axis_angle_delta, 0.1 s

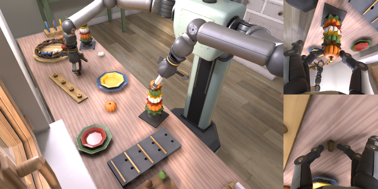R 564 -544 29, -1 0 -100, -74 -67 1, 35, tips 0 -28 145, 23 99 132, 0 24 146, -23 102 130. L 448 55 233, 15 -39 -91, 93 37 0, 41, tips 0 32 145, 23 -78 145, 0 -27 146, -23 -78 145. Base. Camera 977 560 839, -48 -55 -68, -75 66 -1

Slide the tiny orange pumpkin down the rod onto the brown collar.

right gripper: 3.7; thumb: 0.0 0.1 0.0; index: 0.0 0.3 -0.3; middle: 0.0 0.1 0.0; ring: 0.0 0.0 0.0
left position: 0.0 0.0 0.0; rotation: -0.91 -0.32 0.26 0.1; gripper: 2.6; thumb: 0.0 -0.7 -0.1; index: 0.0 -0.1 0.0; middle: 0.0 1.3 -0.3; ring: 0.0 0.0 0.0
base: 0.0 0.0 0.0
